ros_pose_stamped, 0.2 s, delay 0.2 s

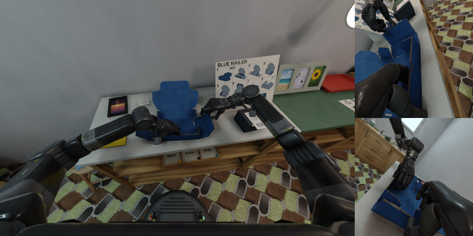R 488 -154 908, -3 44 -90, -6 89 45, 27, tips 16 18 106, 16 77 108, 6 44 75, -10 40 66, -21 39 59. L 405 43 839, -2 5 -100, -47 88 5, 76, tips 16 -1 124, 21 -91 125, 4 -92 125, -12 -94 122, -28 -95 107. Base. Head 0 48. Camera 86 -1 1385, 64 0 -77, 0 -100 0
right_pose: {position: {x: 0.4880, y: -0.1540, z: 0.9077}, orientation: {x: 0.034, y: -0.973, z: -0.229, w: 0.007}}
right_gripper: {position: 0.0274}
right_thumb: {thumb_x: 0.0164, thumb_y: 0.0179, thumb_z: 0.1062}
right_index: {index_x: 0.0162, index_y: 0.0767, index_z: 0.1077}
right_middle: {middle_x: 0.0062, middle_y: 0.0439, middle_z: 0.0745}
right_ring: {ring_x: -0.0099, ring_y: 0.0403, ring_z: 0.0660}
right_little: {little_x: -0.0215, little_y: 0.0389, little_z: 0.0592}
left_pose: {position: {x: 0.4051, y: 0.0430, z: 0.8391}, orientation: {x: 0.244, y: -0.969, z: -0.025, w: 0.002}}
left_gripper: {position: 0.0760}
left_thumb: {thumb_x: 0.0160, thumb_y: -0.0005, thumb_z: 0.1242}
left_index: {index_x: 0.0206, index_y: -0.0912, index_z: 0.1254}
left_middle: {middle_x: 0.0040, middle_y: -0.0919, middle_z: 0.1247}
left_ring: {ring_x: -0.0124, ring_y: -0.0943, ring_z: 0.1217}
left_little: {little_x: -0.0280, little_y: -0.0952, little_z: 0.1070}
base: {forward: 0.0000, left: 0.0000, turn_left: 0.000}
head: {pan: 0.002, tilt: 0.839}

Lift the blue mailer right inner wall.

right_pose: {position: {x: 0.4855, y: -0.1165, z: 0.9192}, orientation: {x: 0.035, y: -0.978, z: -0.204, w: 0.008}}
right_gripper: {position: 0.0269}
right_thumb: {thumb_x: 0.0166, thumb_y: 0.0178, thumb_z: 0.1060}
right_index: {index_x: 0.0161, index_y: 0.0769, index_z: 0.1080}
right_middle: {middle_x: 0.0063, middle_y: 0.0440, middle_z: 0.0746}
right_ring: {ring_x: -0.0099, ring_y: 0.0406, ring_z: 0.0666}
right_little: {little_x: -0.0213, little_y: 0.0389, little_z: 0.0591}
left_pose: {position: {x: 0.4038, y: 0.0458, z: 0.8310}, orientation: {x: 0.243, y: -0.969, z: -0.041, w: 0.008}}
left_gripper: {position: 0.0770}
left_thumb: {thumb_x: 0.0154, thumb_y: -0.0017, thumb_z: 0.1241}
left_index: {index_x: 0.0208, index_y: -0.0926, index_z: 0.1254}
left_middle: {middle_x: 0.0041, middle_y: -0.0933, middle_z: 0.1255}
left_ring: {ring_x: -0.0125, ring_y: -0.0941, ring_z: 0.1217}
left_little: {little_x: -0.0279, little_y: -0.0952, little_z: 0.1073}
base: {forward: 0.0000, left: -0.0001, turn_left: 0.000}
head: {pan: 0.003, tilt: 0.838}
